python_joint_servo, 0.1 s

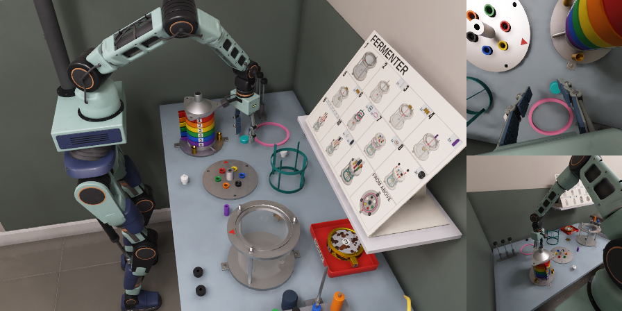R joints 26 53 35 103 -46 40 6, 523 3 69, 0 -1 -100, -50 87 -1, 66. Torso joints 430. Base. Camera 235 -1204 1065, 15 73 -67, 98 -20 0
arm.servo_j([0.455, 0.917, 0.618, 1.794, -0.811, 0.705, 0.104])
arm.gripper.move(0.066)
torso.move(0.430)
base.move(0.000, 0.000, 0.000)

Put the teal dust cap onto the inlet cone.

arm.servo_j([0.416, 0.925, 0.625, 1.777, -0.810, 0.717, 0.103])
